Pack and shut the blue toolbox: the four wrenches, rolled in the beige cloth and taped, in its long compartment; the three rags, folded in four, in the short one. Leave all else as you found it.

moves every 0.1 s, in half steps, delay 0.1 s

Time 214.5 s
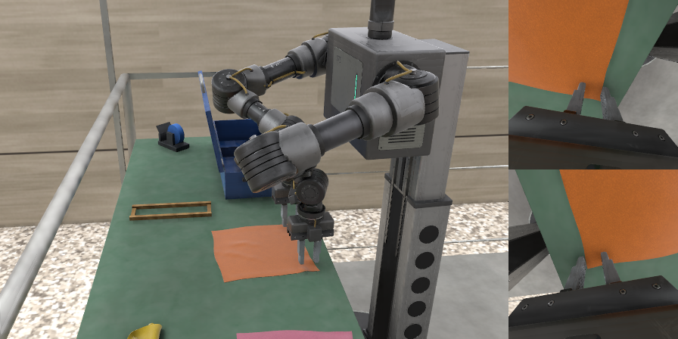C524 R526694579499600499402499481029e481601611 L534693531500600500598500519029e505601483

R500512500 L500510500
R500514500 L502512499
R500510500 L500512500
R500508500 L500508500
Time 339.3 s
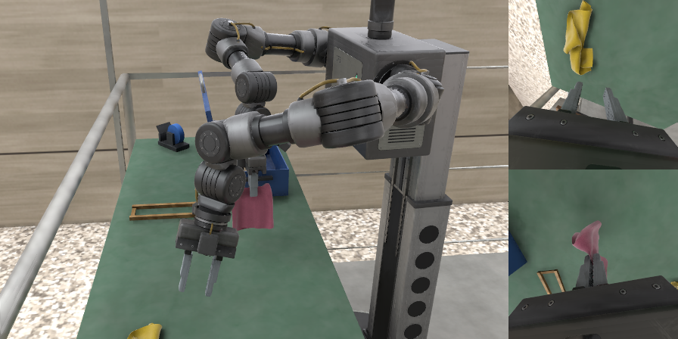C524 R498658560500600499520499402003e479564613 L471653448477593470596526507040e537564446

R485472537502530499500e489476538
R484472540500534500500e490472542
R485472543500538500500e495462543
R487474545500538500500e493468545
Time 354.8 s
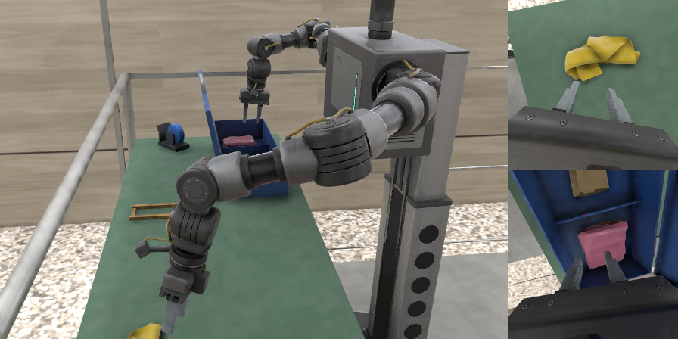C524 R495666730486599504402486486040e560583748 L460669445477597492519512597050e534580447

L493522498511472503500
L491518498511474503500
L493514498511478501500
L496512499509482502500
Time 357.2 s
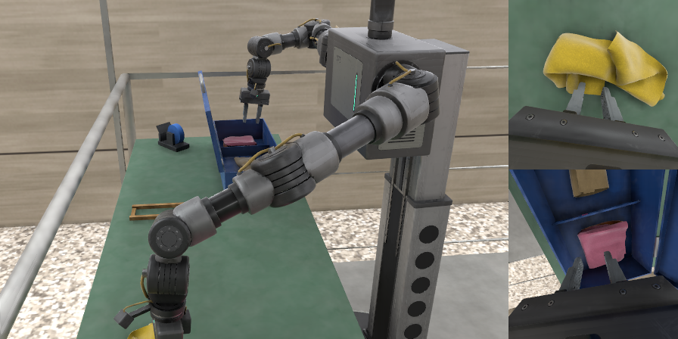C524 R495666730486599504402486486040e560583748 L454696444490599497473500596030e513602470

hold
hold
L500504500500500500497
L501504498500500500508
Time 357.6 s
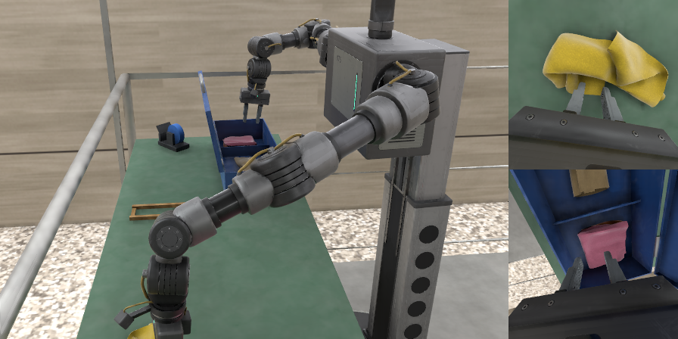C524 R496666730486599504402486486040e560583748 L454696444490599497473500596030e513603471

hold
hold
L500504500500500500496
L501504498e501498496
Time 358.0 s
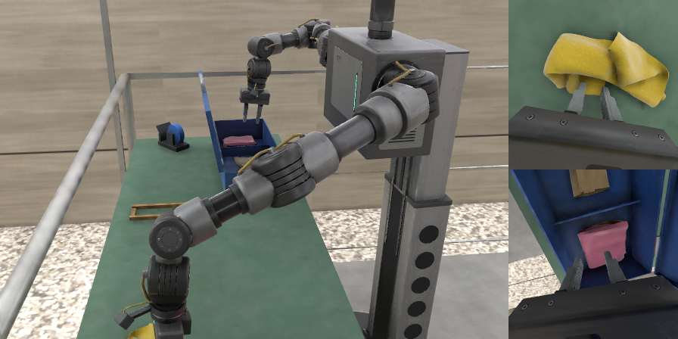C524 R496666730486599504402486486040e560583748 L454696443490599497473500596028e513603471

L503504495500500500490e501500496
L502504493e500502500
L502504491500500500494e501502502
L502504491
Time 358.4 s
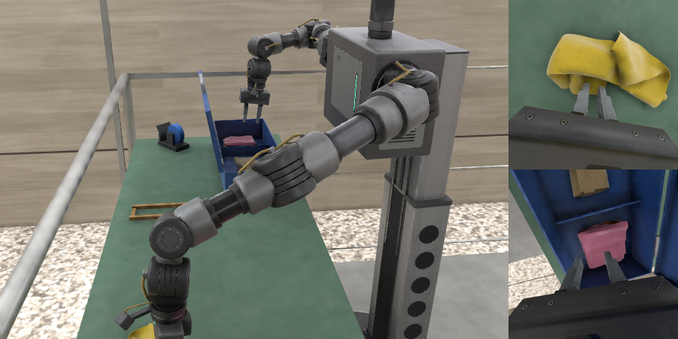C524 R496666730486599504402486486040e560583748 L455696443490599497473501596010e513602470

L504504491500500500497
L504504491
L504504493502500499495
L502504493
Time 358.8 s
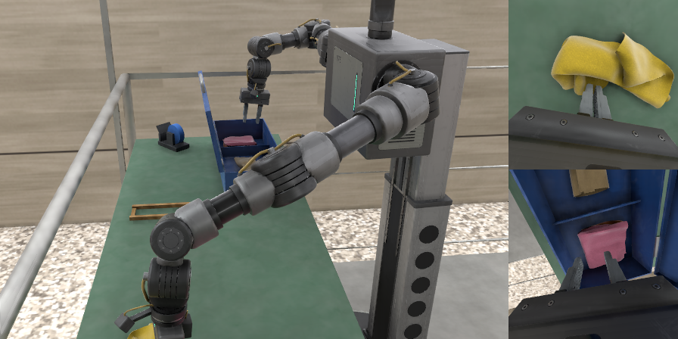C524 R496666730486599504402486486040e560583748 L455696441490599497473500596002e513602470

L503504495
hold
L501504498
hold
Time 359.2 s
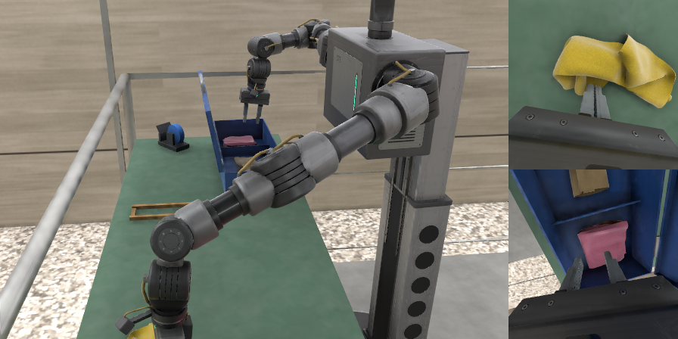C524 R496666730486599504402486486040e560583748 L455696440490599497473500596002e513603471

hold
hold
R494494479498500499504 L502496501
R490488455 L505486503500502500500
R485484436499502496500 L505476503501502502500
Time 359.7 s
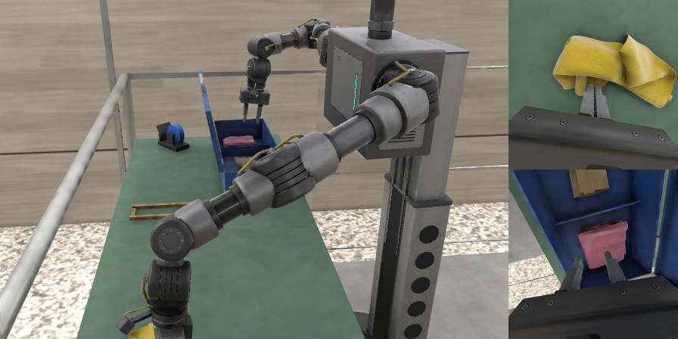C524 R495665728486599503402487486041e559583747 L455695440490599497473500596002e513603470

R484482426499502496500 L505468505501504502500
R484480415497502497500 L506460507501506502500
R485482411495504495505 L506460509501506502500
R484484407495502495500 L507458511501506504500
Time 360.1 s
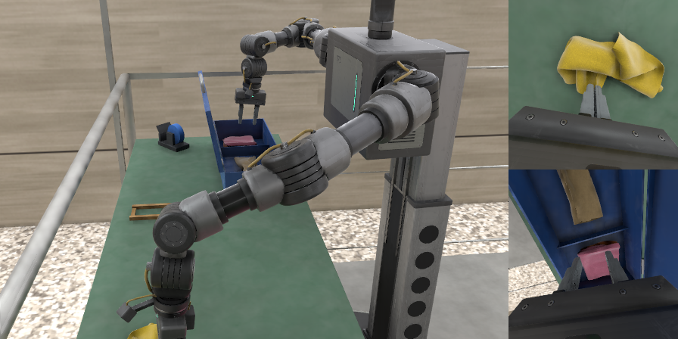C524 R492662712488599502401488488044e547582746 L457689441489599497476500597002e518596462

R487484406497502495500 L509456510501506502500
R493488411497500497500 L509456510501508502500
R496492416495500497505 L509456512501510502500
R499496419495500497500 L512454513499512502500
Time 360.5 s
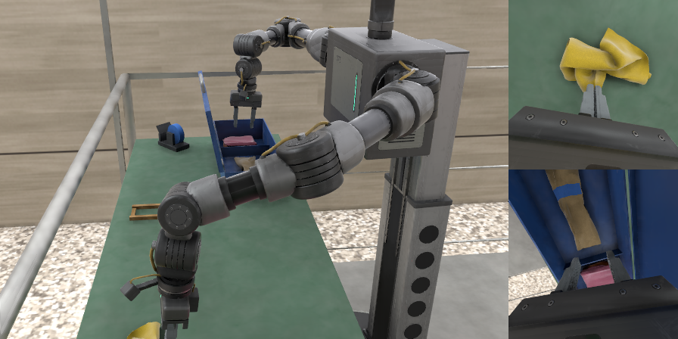C524 R489658693491600500401491489049e529580741 L458680444486599498481499598002e524589454

R501498419495500497503 L512448515497514503500
R501498419e423464452 L513446517497518503500e525458479
R503498418498500499503e422450446 L513444519497520503500e522462482
R501496419498500499500e424450440 L514444521497522503500e522466482
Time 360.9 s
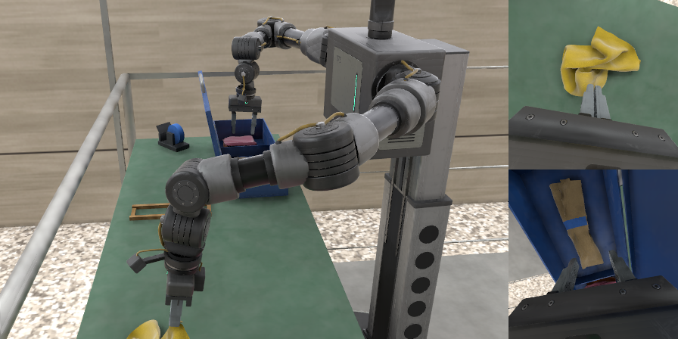C524 R489658675493600497401493490057e512577732 L461669447484599497491501600002e530582449

R505500418495500497503e425456429 L516442523497526503500
R504498420e429466428 L517440524495528503500
R504498420496500499504e435480426 L517440524494528502500
R506498420 L517442526494528502500
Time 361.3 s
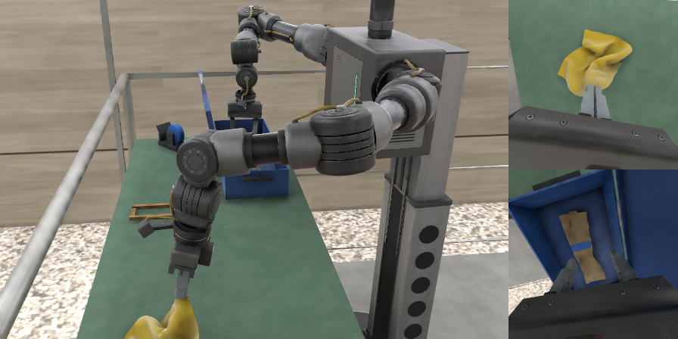C524 R489657658494600495401493490063e495568717 L464656452480598497510505599002e536574445

R506498422495498497500 L517444526495528503500e523460492
R506498422495498497500 L518446528495528503500e521456494
R509496423495500497506 L520446530495528503500e522452496
R509494423493500498500 L520448530493528504500e518456499
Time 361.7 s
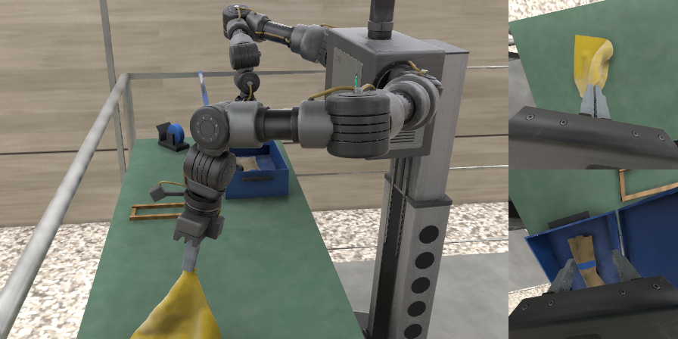C524 R491657640495600493401494490067e483566701 L468644457477597497530510595002e541566443

R509494425493500498503 L518450530493530504500e516466500
R509492423491500498500 L519448534492532502500e519460501
R510490423489500499504 L522446536490532503500e518456504
R510486423487500499500 L524444537489532505500e521464501
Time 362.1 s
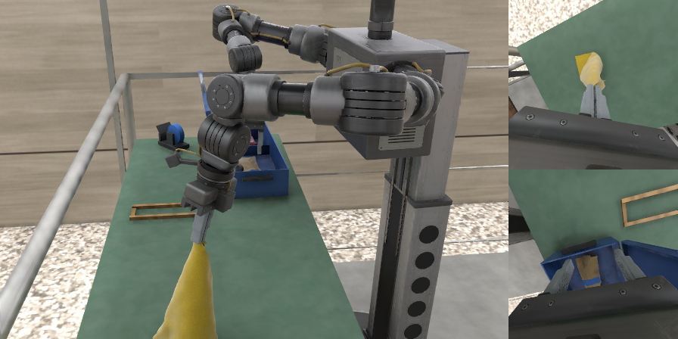C524 R492656624497599488401496490076e476564685 L472633464474596497550516585002e546557443

R510482421485498500503 L525444541489534505500e521460503
R510482423485498500500 L525446541488536503500e519454507
R511480425485500500503 L526448543488536503500e520448511
R511480425484500500500 L526452543488536503500e520456511
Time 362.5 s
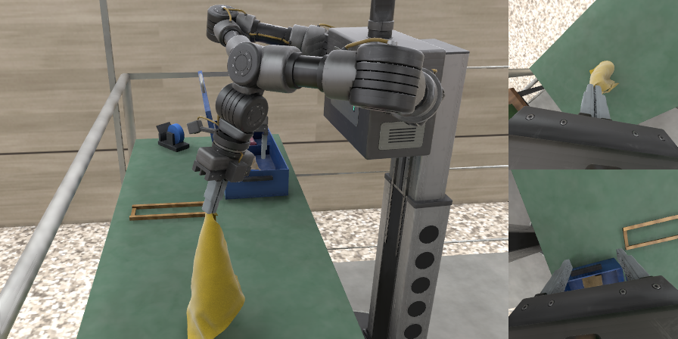C524 R495652607497598478401495490083e473563673 L477621472469595496569525568002e550548444

R511478425484500500503 L526454543489534505500e517466510
R510478429484500500500 L525458541489532505500
R509478431484500500500 L525464539488530503500
R508480436483500498500 L522474538490526501500
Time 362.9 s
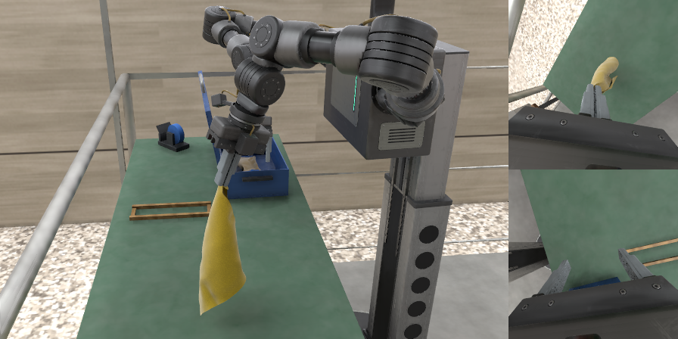C524 R497648591497594467401494491089e471563664 L483611481465593496582533546002e554540446

R508482438483500498500 L518478537492524500500e506470515
R507482440485498500500 L518488535494520500500e508466516
R506484445485500500504 L519494532494516500500e504470515
R508484444485500500500 L520498528494514500500
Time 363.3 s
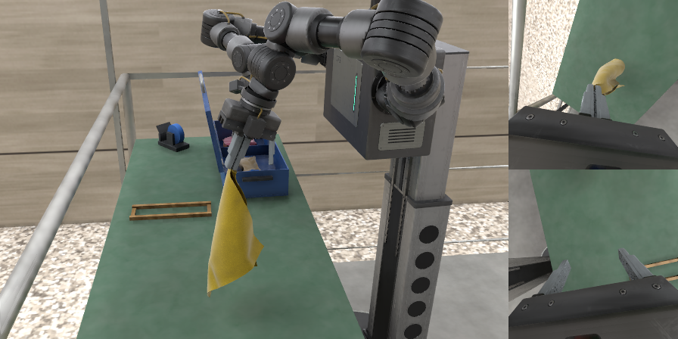C524 R498644577498590457401493491089e470564658 L487606489463593496589536528002e555534449

R506486445485500498500 L518498528496514499500
R505484447485498498497 L515500527496512499500
R505486449485498498500 L514500527496512499500
R505488455485500500500e499512482 L512500524498510499500
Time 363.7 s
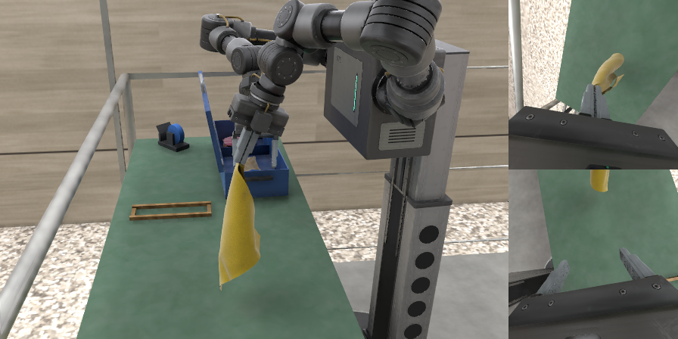C524 R500640565499585447401494491093e470567653 L491606495463593495591537518002e554530452

R506488459485500500500 L514500521498508499500
R506488467489500499500 L510500516498506501500
R502492477492500500500 L507500513498506501500
R501496487
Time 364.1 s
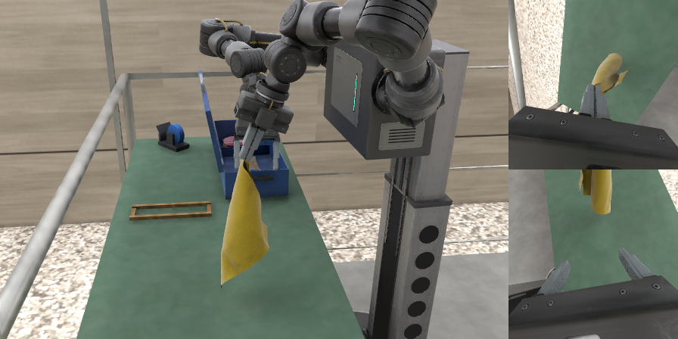C524 R501638556500580440401494492090e470570650 L494606500463593496592537511002e553528453

L501500504
hold
hold
hold
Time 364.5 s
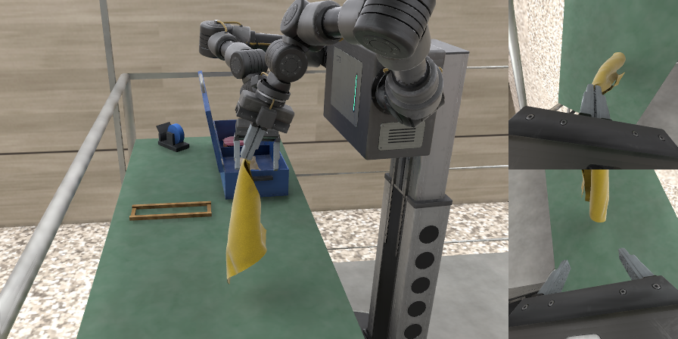C524 R501638554500578438401493492090e469571649 L494606501463593496592537510002e553528454

hold
hold
hold
hold
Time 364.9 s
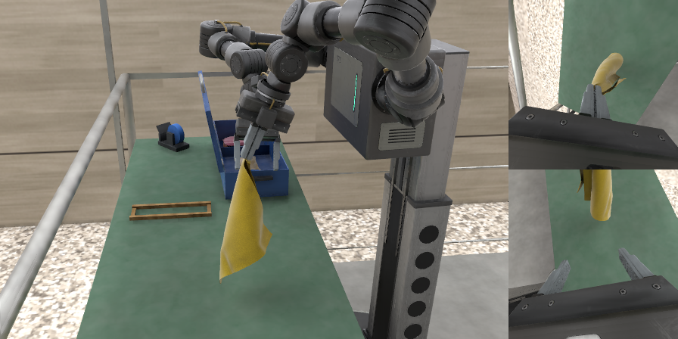C524 R501638554500578438401493492090e469571649 L494606501463593496592537510002e553528454

hold
hold
hold
hold
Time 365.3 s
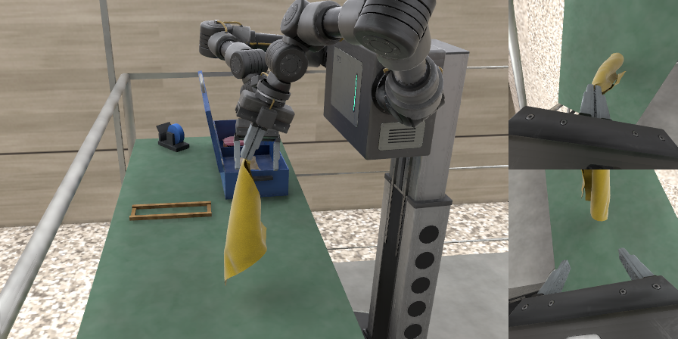C524 R501638554500578438401493492090e469571649 L494606501463593496592537510002e553528454

hold
hold
hold
hold
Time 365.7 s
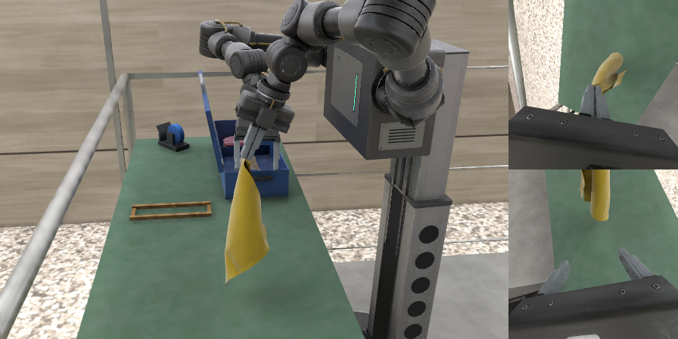C524 R501638554500578438401493492090e469571649 L494606501463593496592537510002e553528454

hold
hold
hold
hold
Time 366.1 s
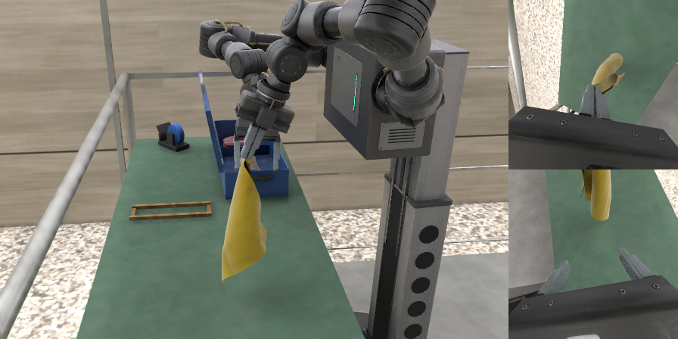C524 R501638554500578438401493492090e469571649 L494606501463593496592537510002e553528454

hold
hold
hold
hold
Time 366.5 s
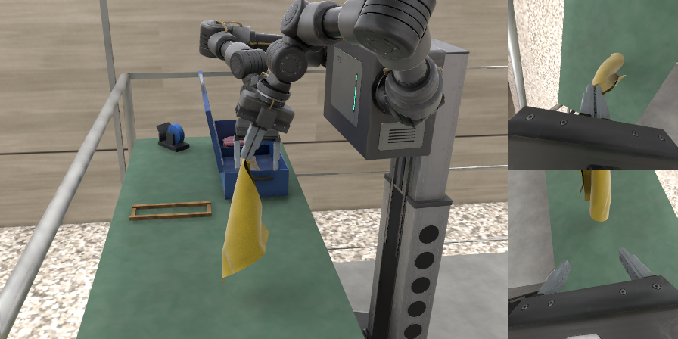C524 R501638554500578438401493492090e469571649 L494606501463593496592537510002e553528454

hold
hold
hold
hold
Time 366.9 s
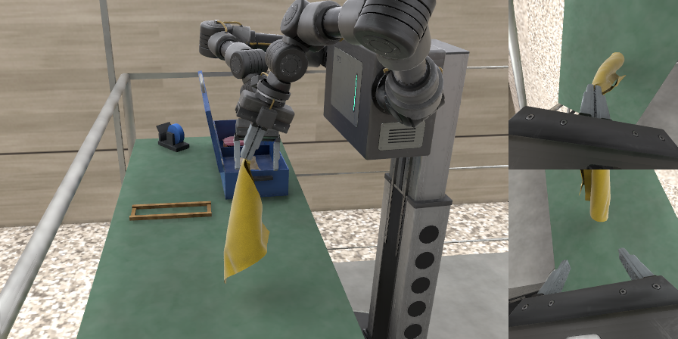C524 R501638554500578438401493492090e469571649 L494606501463593496592537510002e553528454

hold
hold
hold
hold
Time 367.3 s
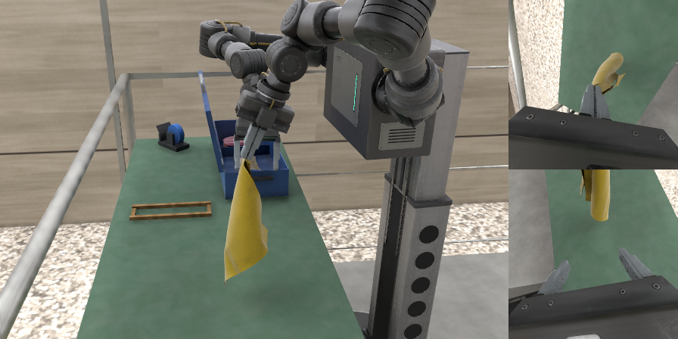C524 R501638554500578438401493492090e469571649 L494606501463593496592537510002e553528454

hold
hold
hold
hold
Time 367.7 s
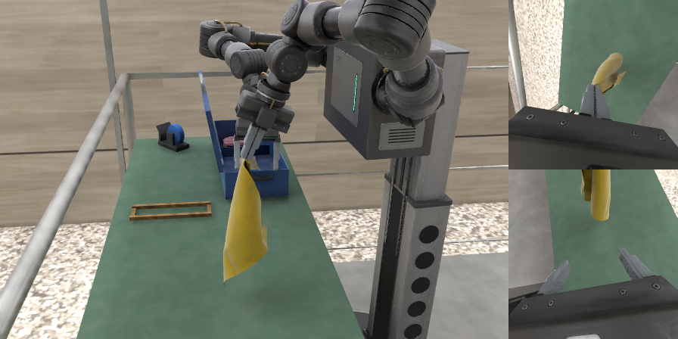C524 R501638554500578438401493492090e469571649 L494606501463593496592537510002e553528454

hold
hold
hold
hold
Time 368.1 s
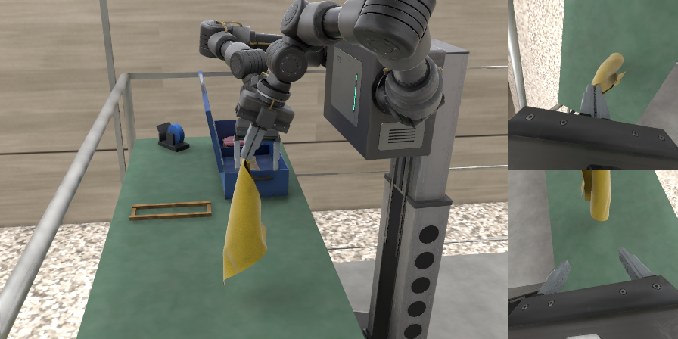C524 R501638554500578438401493492090e469571649 L494606501463593496592537510002e553528454

hold
hold
hold
hold
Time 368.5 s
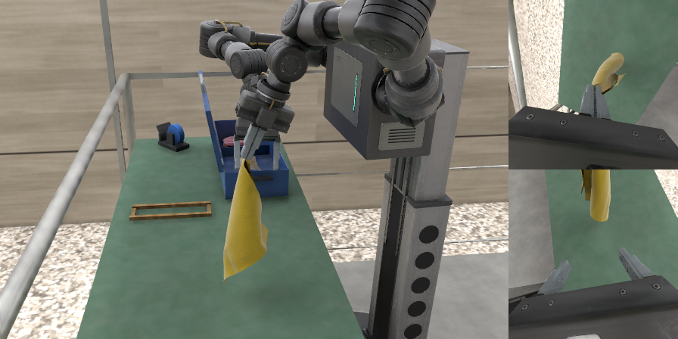C524 R501638554500578438401493492090e469571649 L494606501463593496592537510002e553528454

hold
hold
hold
hold
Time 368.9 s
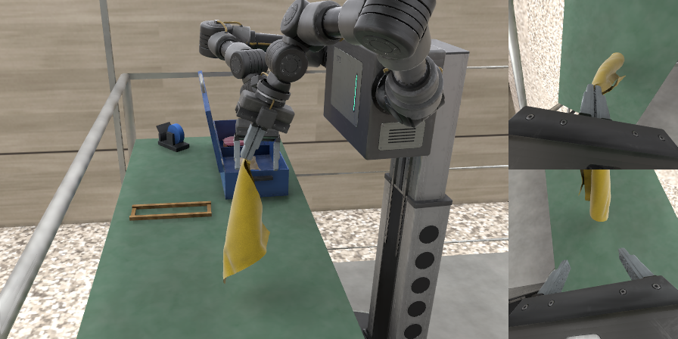C524 R501638554500578438401493492090e469571649 L494606501463593496592537510002e553528454

hold
R500500500499500498503
R499500498 L500498500500494500500
R499500496500500500496 L501498502500488500500
R500502494500500500500 L501498504500484500500
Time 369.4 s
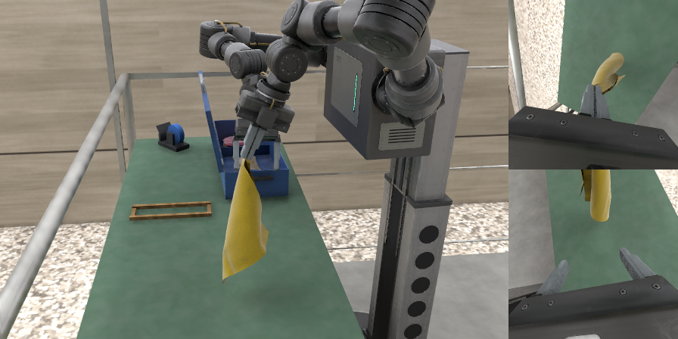C524 R501638554500578438401494492093e469571650 L494606500463593495592537513002e553528454

R500502492499500498495 L501498502500480500500
R499502490 L501498502500476500500
R499502490498500499496 L501498504500474500500
R501502487 L502498506498472501500
